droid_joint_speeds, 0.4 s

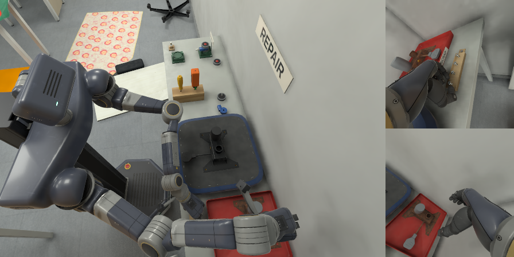R joints 26 98 -28 37 48 -94 -13, 677 -319 360, 0 1 -100, 98 21 0, 88, tips 15 -5 124, 20 98 126, 4 98 125, -13 99 122, -28 99 105. L joints -17 76 -98 67 46 -51 58, 446 -251 10, 4 -4 -100, -72 69 -5, 10, tips 18 -29 106, 18 -65 107, 6 -44 74, -10 -40 66, -22 -39 60. Torso joints 503. Base. Camera 460 -374 1039, 0 49 -87, 100 -3 -2

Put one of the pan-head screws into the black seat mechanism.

[0.00, 0.00, 0.00, 0.00, 0.00, 0.00, 0.00, 0.08, 0.000, 0.000, 0.000, 0.000, 0.000, 0.000, 0.000, 0.000, 0.000, 0.000, 0.000, 0.000, 0.000, 0.000, 0.000, 0.00, 0.00, 0.00, 0.00, 0.00, 0.00, 0.00, 0.97, 0.000, -0.013, 0.000, 0.002, 0.016, 0.000, 0.000, 0.000, 0.000, 0.000, 0.000, 0.000, 0.000, 0.000, 0.000, 0.000, 0.000, 0.000, 0.000]
